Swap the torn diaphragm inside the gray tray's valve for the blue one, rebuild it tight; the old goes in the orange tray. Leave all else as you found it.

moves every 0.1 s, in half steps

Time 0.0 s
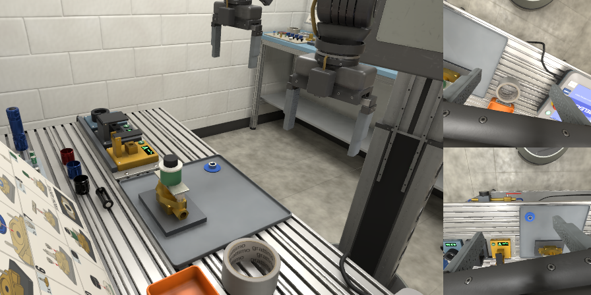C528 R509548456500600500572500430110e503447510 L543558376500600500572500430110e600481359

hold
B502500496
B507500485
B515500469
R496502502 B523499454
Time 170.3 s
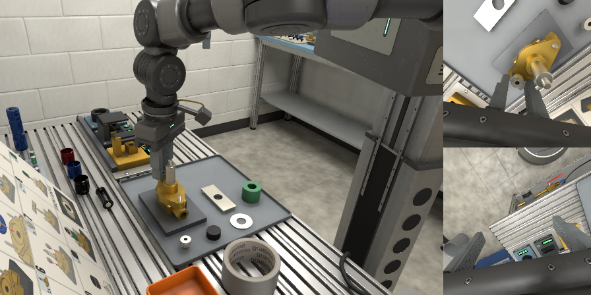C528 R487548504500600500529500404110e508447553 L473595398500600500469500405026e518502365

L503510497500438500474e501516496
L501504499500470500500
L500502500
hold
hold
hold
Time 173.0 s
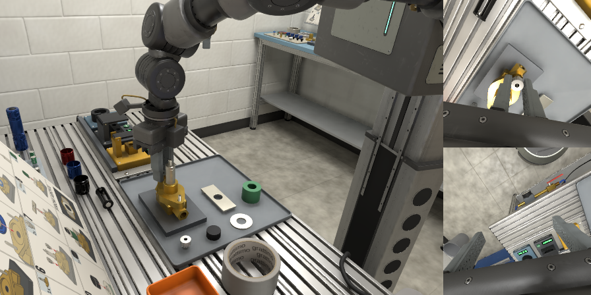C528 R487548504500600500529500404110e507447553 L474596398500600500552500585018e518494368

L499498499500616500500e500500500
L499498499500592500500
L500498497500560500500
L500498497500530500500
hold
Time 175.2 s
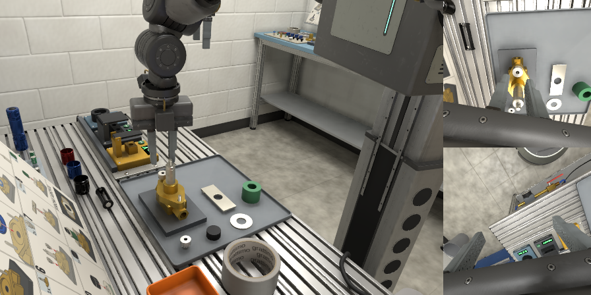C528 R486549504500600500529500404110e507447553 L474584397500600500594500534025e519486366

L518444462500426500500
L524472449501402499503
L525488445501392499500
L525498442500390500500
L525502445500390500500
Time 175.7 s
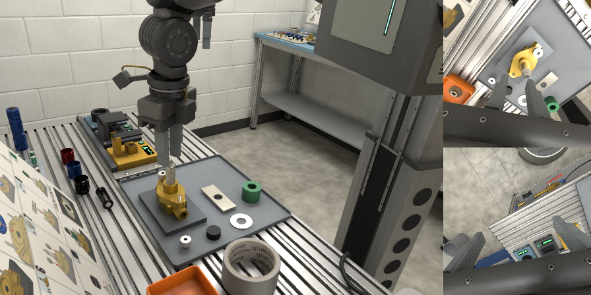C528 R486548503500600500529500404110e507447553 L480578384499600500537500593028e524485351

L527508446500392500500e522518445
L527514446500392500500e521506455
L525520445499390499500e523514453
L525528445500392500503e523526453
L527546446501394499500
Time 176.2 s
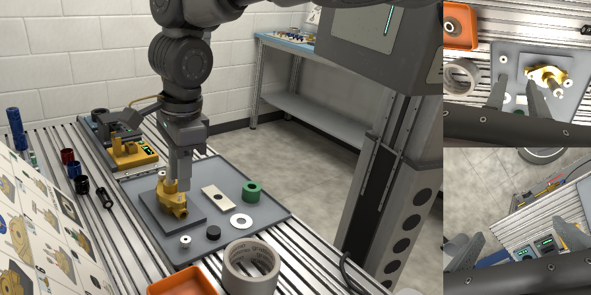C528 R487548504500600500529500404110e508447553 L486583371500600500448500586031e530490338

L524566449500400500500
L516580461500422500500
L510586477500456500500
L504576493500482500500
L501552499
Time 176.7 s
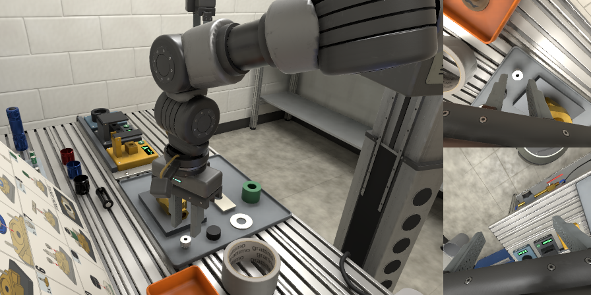C528 R486548503500600500529500404110e508447553 L489602364500600500415500553031e533504332

L500526500
L500510500
L501502501
hold
hold
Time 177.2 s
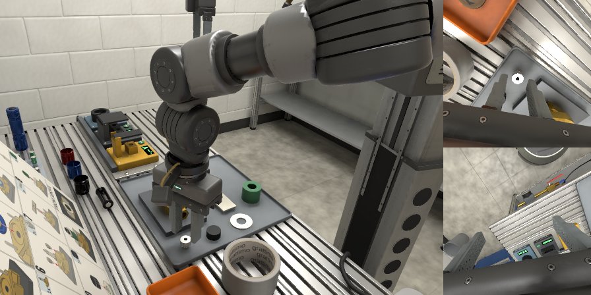C528 R487548503500600500529500404110e507447553 L489604364500600500415500553031e533507333

L500512500
L500526500
L500530500
L497520500
L499510501
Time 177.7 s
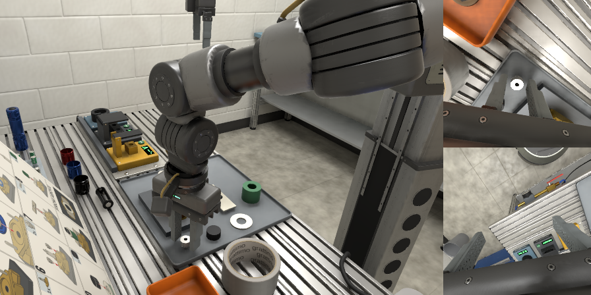C528 R486548503500600500529500404110e507447553 L489609364500600500415500553031e533510334

L501504501
hold
L500500500500500500468
hold
hold
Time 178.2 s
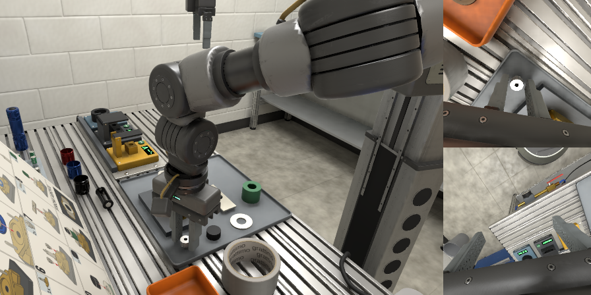C528 R487548503500600500529500404110e507447553 L489609365500600500415500553027e533511334

hold
hold
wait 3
L501480499
L501458501500498500500
L498430509500484500500
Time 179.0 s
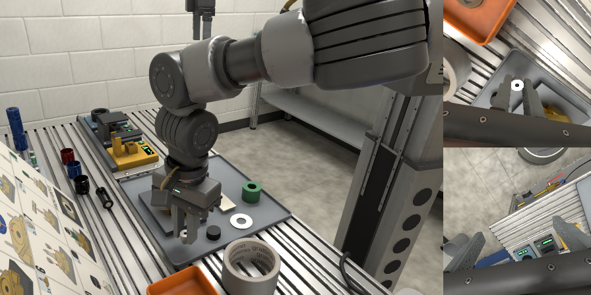C528 R486548503500600500529500404110e507447553 L489604365500600500415500552018e533508333

L496416520500466500500e496446502
Re501498501 L492414533500438500500e488434516
L489428546500416500500e481436534
L486454555501402499500e477454541
L485476556501398499500e474474547
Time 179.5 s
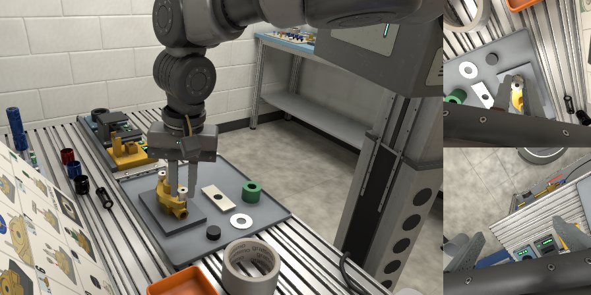C528 R487548504500600500529500404110e508447553 L486588374500600500400500493018e530495337

L486502552500400500500e476504543
L489520546500412500500e479526535
L495528530500442500500
L498522511500474500500
L500514503
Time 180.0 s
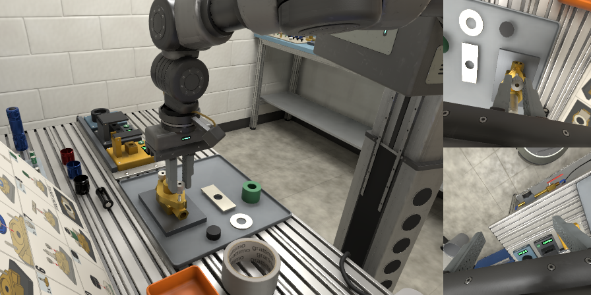C528 R486549504500600500529500404110e508446553 L484592382500600500417500445018e526498345

hold
hold
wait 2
L501502499
L501504499500486500500
L500504500500460500500e499500501
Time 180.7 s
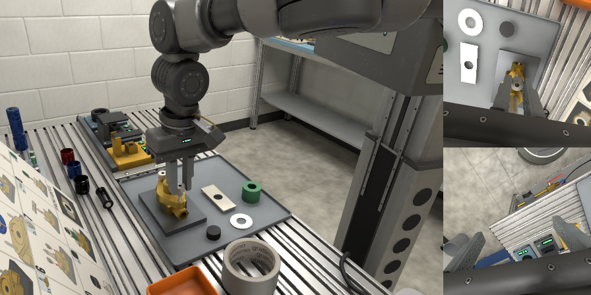C528 R486548503500600500529500404110e508446553 L484593382500600500418500442018e526499345

L500504500500438500500e499498501
L500506500500430500500
L501506501500428500500e501512499
L500506500500428500500e499502501
L500506500500430500500
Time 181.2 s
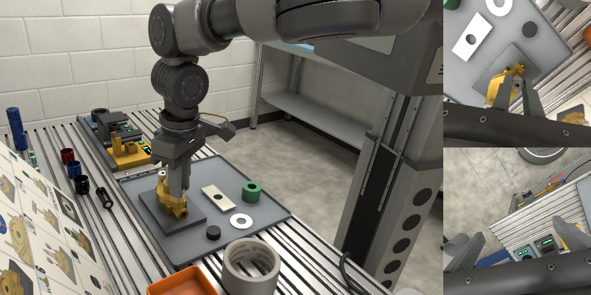C528 R486548503500600500529500404110e508446553 L484594382500600500462500407018e526500345

L500506500500430500500e500508500
L501506501500428500500
L500504500500428500500
L501506499500442500500
L500502500
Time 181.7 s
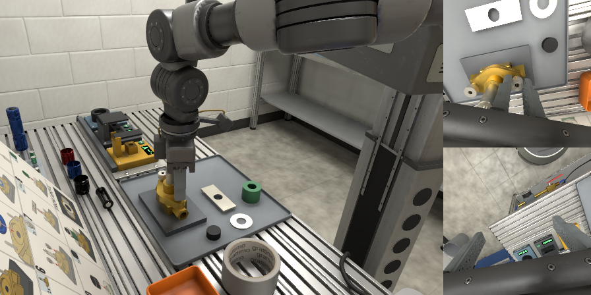C528 R486549503500600500529500404110e507446553 L484595382500600500520500402018e526504345

L500500500500490500500
hold
hold
L500500500500544500500e497486503
Re501504501 L501500499500590500500
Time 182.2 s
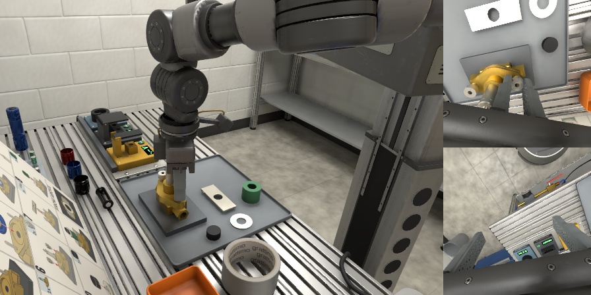C528 R487549503500600500529500404110e508446553 L484595382500600500506500400018e526504345

L501500499500622500500
L501500499500626500500
L501500499500626500500
L501500499500624500500
L500500497500624500500e495466514
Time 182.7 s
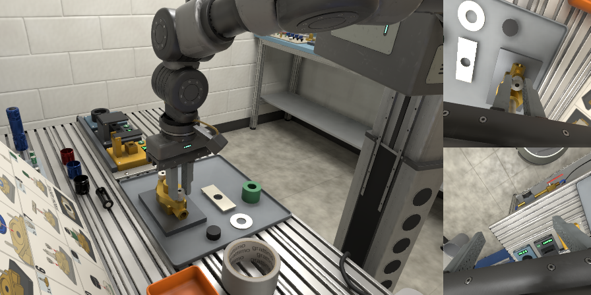C528 R487548504500600500529500404110e507447553 L484595382500600500416500445018e525497347

L500500497500624500500
L500500497500624500500
L500500497500624500500
L500500497500624500500e499484507
L499500499500626500500e500500500
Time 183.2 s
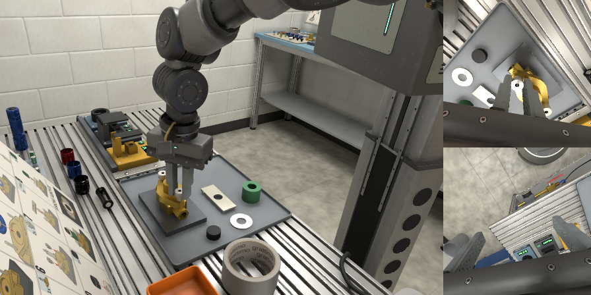C528 R487549504500600500529500404110e507447553 L484595382500600500411500546018e524491350

L499500499500624500500
L499500499500624500500e500500500
L499500499500624500500e500502500
L499500499500624500500e500502500
L499500499500624500500e500500500
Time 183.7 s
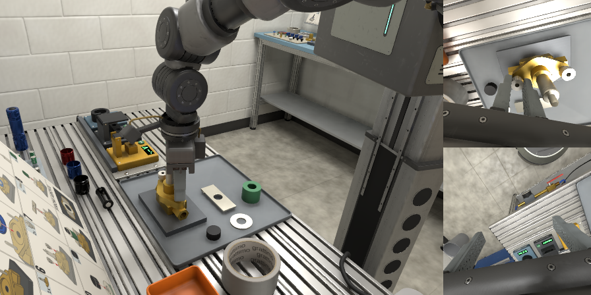C528 R487548504500600500529500404110e508447553 L484596382500600500486500599018e524491350

L497500500500626500500e498500506
L497500500500624500500e500498500
L497500500500624500500e500500500
L497500500500626500500e500500500
L499500501501626501500e500500500
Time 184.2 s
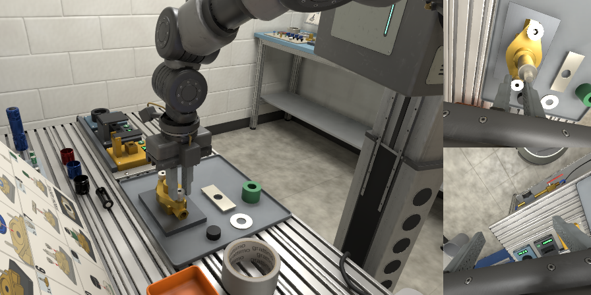C528 R487548504500600500529500404110e508447553 L484596382500600500586500551018e524491350

L499500501501624501500e500500500
L499500501500618500500e500500500
L499500501500592500500
L500500500500562500510
L500500500500532500507
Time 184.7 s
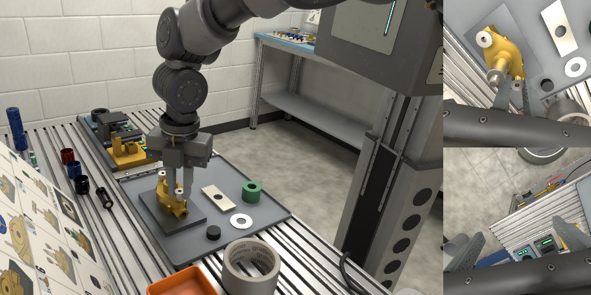C528 R487548503500600500529500404110e508447553 L484596382500600500597500476022e524490351

hold
hold
L500498500500492500500
L501490499500452500500
L503482497500408500500
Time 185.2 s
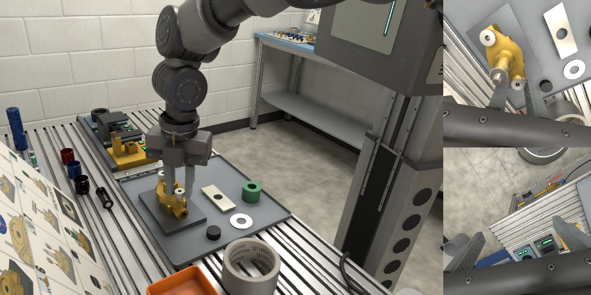C528 R487548504500600500529500404110e508447553 L484594382500600500600500493025e524490351

L504480496500380500500
L503484497500374500500
L503490497500374500500
L502494494500374500500
L503498497500374500500
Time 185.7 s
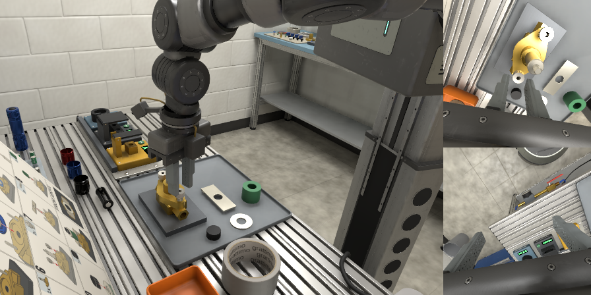C528 R486548503500600500529500404110e508447553 L485591381500600500555500584025e526495345

L501500499500374500500
L500500500500374500500e501508496
L500500500500374500500e500498500
L500498500499374501500e500492503
Re500502500 L501500501499374499500
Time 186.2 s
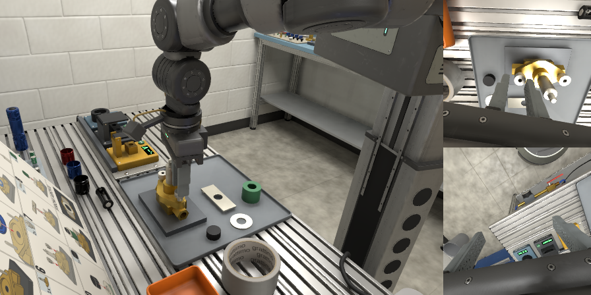C528 R486549503500600500529500404110e507447553 L485592381499600500452500588025e526498344

L501500501499374499500e497498503
L500496500500372500500
L501504499500374500500e500500500
L500500500500372500500e500504497
L499498501500374500500e499494501
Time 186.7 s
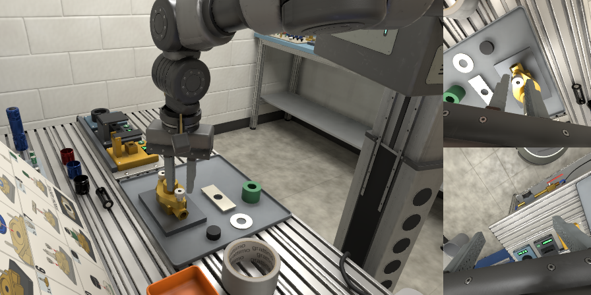C528 R487548503500600500529500404110e507447553 L485591381500600500400500500025e526498344

L500502503500372500500e499502501
L499504501500374500500e499498504
L497510503500374500500e497512503
L497514503500374500500e497518503
L497518503500378500500e496516504
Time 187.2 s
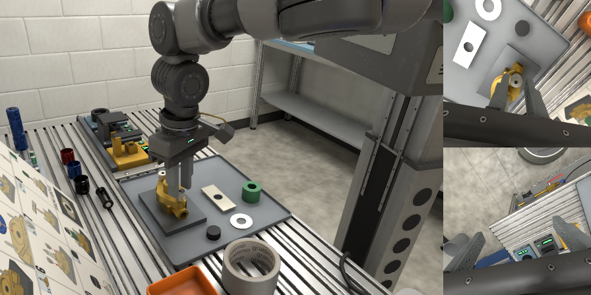C528 R486548503500600500529500404110e508447553 L484593382500600500452500412025e526500345

L499518501500406500500e499514504
L501512501500438500474e497512500
L499502501500468500500
hold
L500500500
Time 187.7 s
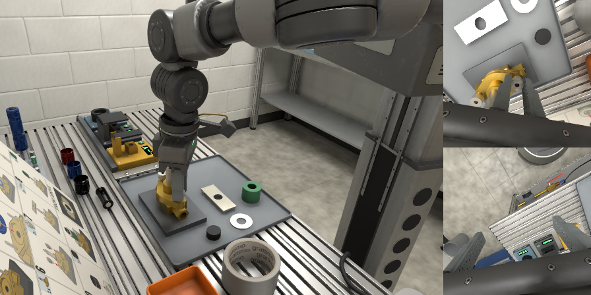C528 R487548503500600500529500404110e508447553 L484596382500600500489500401019e525502345

hold
hold
L500500500500548500500
L500500500500596500500
L500500500500624500500e495468506
L500500500500626500500
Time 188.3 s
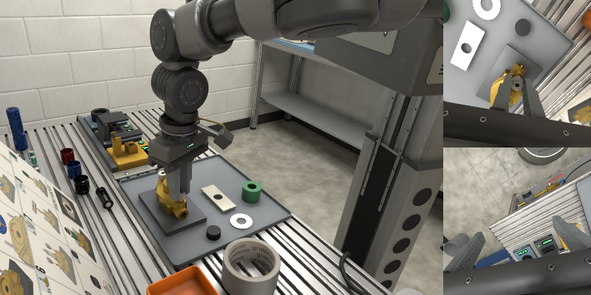C528 R487548504500600500529500404110e507447553 L484596382500600500442500418019e525499346

L500500500500628500500
L500500500500626500500
L500500500500624500500e497470513
L500500500500626500500
L500500500500628500500
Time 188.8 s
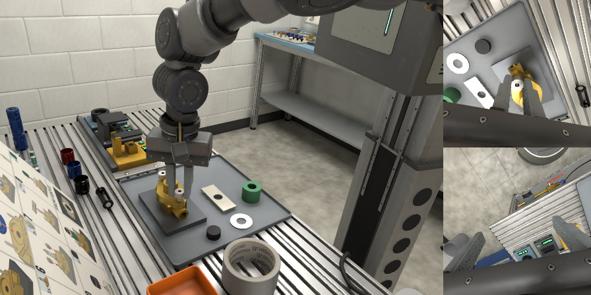C528 R487548504500600500529500404110e507447553 L484596382500600500403500522019e524492349

L500500500500628500500e500488503
L500500500500628500500e500500500
L500500500500626500500e501504496
L500500500500624500500e500500500
L500500500500626500500e500502500
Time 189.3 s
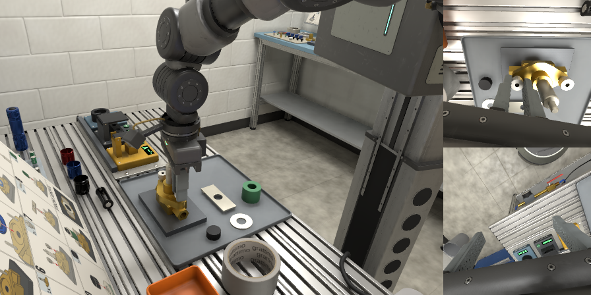C528 R487548503500600500529500404110e507447553 L484596382500600500474500596019e524491350

L500500500500626500500e500500500
L500500500500626500500e500498500
L500500500500626500500e500498500
L500500500500626500500e500500500
L500500500500626500500e500502500
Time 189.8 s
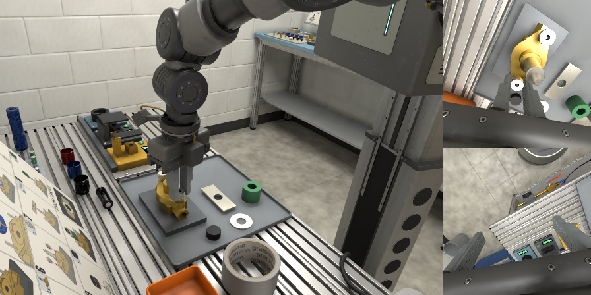C528 R487548503500600500529500404110e507447553 L484596382500600500572500569019e524491350

L500500500500626500500e500502500
L500500500500628500500e500500500
L500500500500622500500e499506501
L500500500500594500500
L500500500500562500510
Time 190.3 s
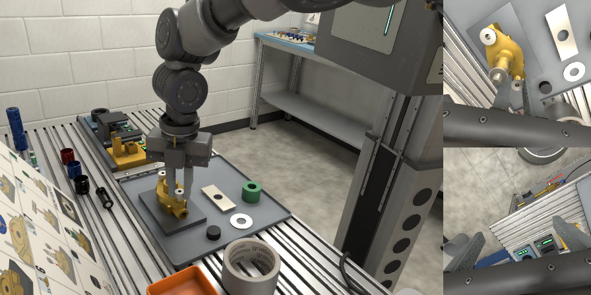C528 R487548503500600500529500404110e507447553 L484596382500600500598500482019e524491350

L500500500500532500507
hold
hold
L501498499500492500500
L501490499500452500500
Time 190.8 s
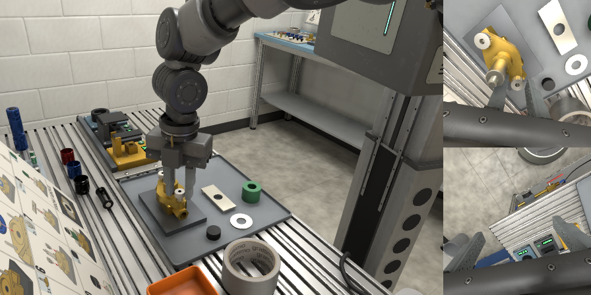C528 R486548503500600500529500404110e507447553 L484595382500600500597500477026e524490351

L503480497500408500500
L503478497500378500500
L503482497500372500500
L501492496500374500500
L501496496500374500500
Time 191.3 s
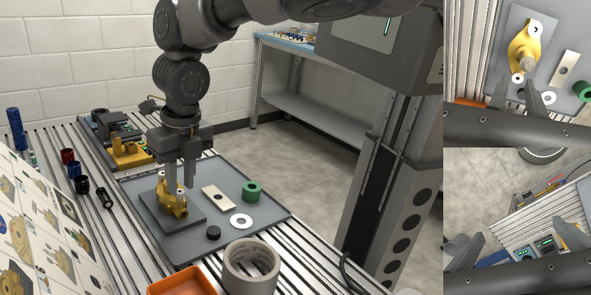C528 R487548503500600500529500404110e507447553 L485592382500600500571500570026e526494346

L503498497500372500500
L503500500500374500500
L500500500500374500500e501508499
L500500500499374499500
L500498500499374499500e497494503
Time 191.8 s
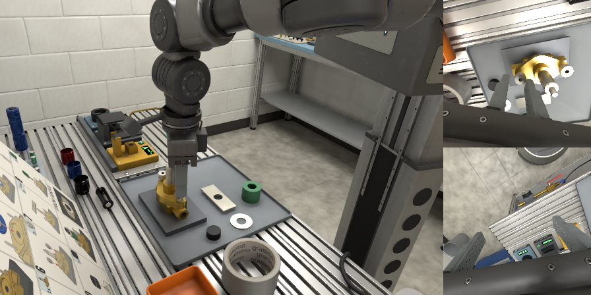C528 R487548503500600500529500404110e507447553 L485591381500600500472500596026e526498344

L501500501500374500500e500498500
L500500500500374500500e499488501
L500500500500372500500e499498499
L500500500500372500500e500498503
L501502499500372500500e501502499
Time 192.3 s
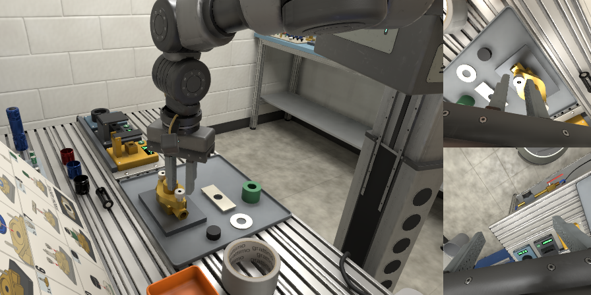C528 R487548503500600500529500404110e507446553 L485592381500600500402500521026e526498344

L499500501500374500500e499496501
L500500503500374500500
Re497496497 L499502504500374500500e498504506
L500512503500372500500
L497516503500374500500e496510504
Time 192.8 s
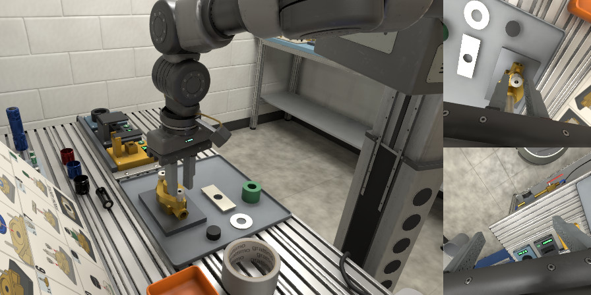C528 R487548503500600500529500404110e507446553 L485593382500600500435500424026e526499344

L499520501500378500500e496516504
L499516501500406500500e500516503
L499508501500438500474e500518500
L500506500500470500500e500510500
L500500500500488500500
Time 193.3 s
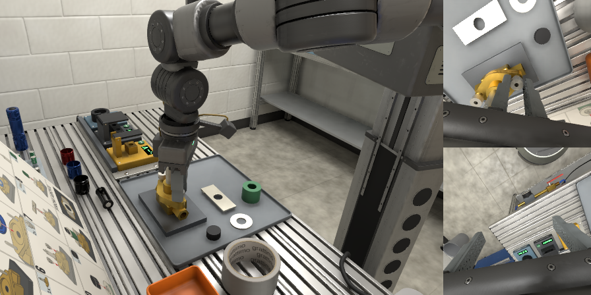C528 R487548503500600500529500404110e508447553 L484596382500600500488500401021e526503345

hold
hold
hold
L500500500500548500500
L500500500500596500500
L500500500500624500500e495472506
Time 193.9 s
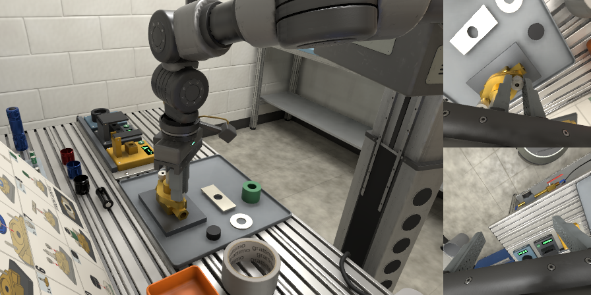C528 R487548503500600500529500404110e507447553 L484596382500600500470500405018e525501346

L500500500500626500500
L500500500500628500500
L500500500500626500500e495468514
L500500500500626500500
L500500500500626500500
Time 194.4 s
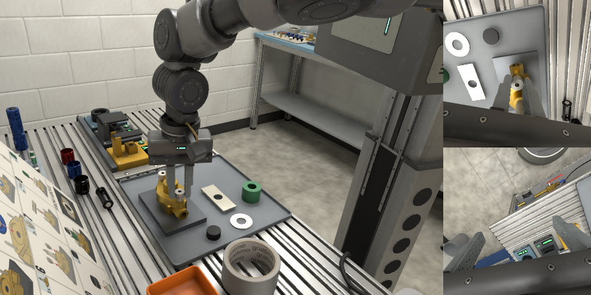C528 R487548503500600500529500404110e507447553 L484596383500600500402500480018e524494348

L500500500500626500500
L500500500500626500500e497484513
L500500500500626500500e499496504
L499500499500626500500e500502500
L499500499500628500500e500500500
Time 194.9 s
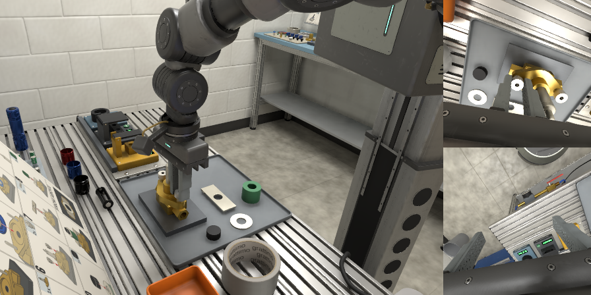C528 R486548503500600500529500404110e508447553 L484596382500600500444500583018e524491350

L499500499499628501500e500500500
L499500499499626501500
L499500499500626500500e500500500
L500500500500626500500e501504496
L500500500500626500500e501504496
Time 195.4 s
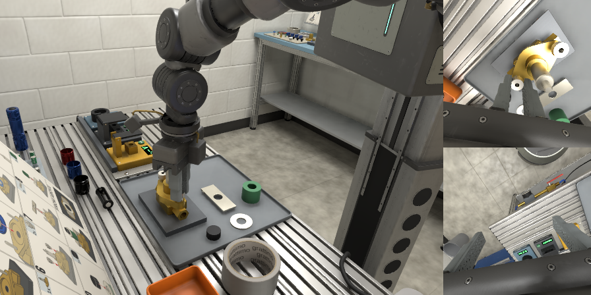C528 R487548504500600500529500404110e508447553 L484596382500600500546500589018e524491350

L500500500500628500500e500500500
L500500500500626500500e500500500
L500500500500626500500e500500500
L500500500500622500500e500500500
L500500500500596500500e501504496
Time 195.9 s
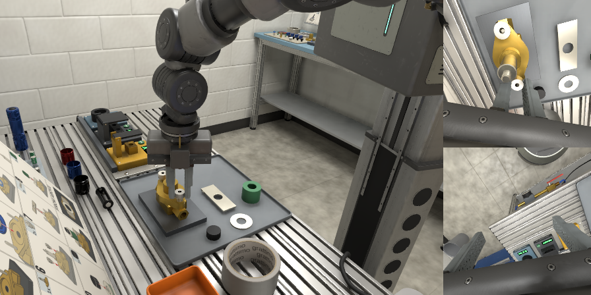C528 R487548504500600500529500404110e508447553 L484596382500600500599500512018e524491350

L500500500500562500510
L500500500500530500507
hold
hold
L500498500500492500500
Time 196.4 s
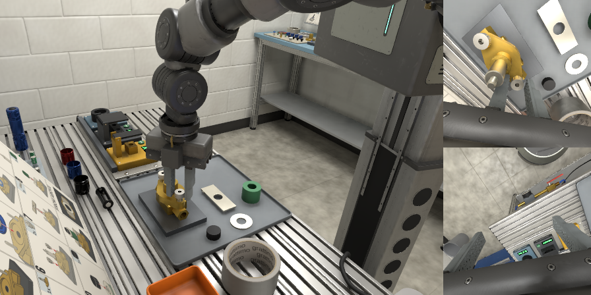C528 R487548504500600500529500404110e507447553 L484596382500600500596500474025e524491350

L501490499500452500500
L503482497500408500500
L504480496500380500500
L503484497500374500500
L503490497500374500500
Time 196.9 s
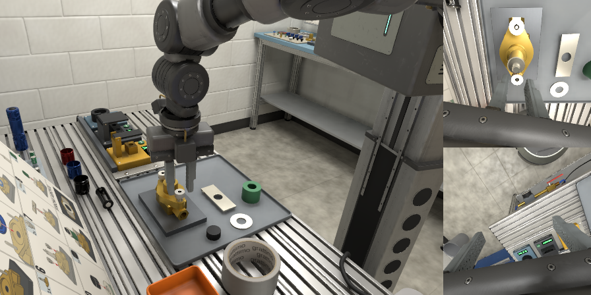C528 R487548503500600500529500404110e507447553 L485593382500600500594500534025e525494346

L501494496500374500500
L503498497500374500500
L501500499500374500500e502510494
L501500501500374500500e500500500
L499498501500374500500e499494501
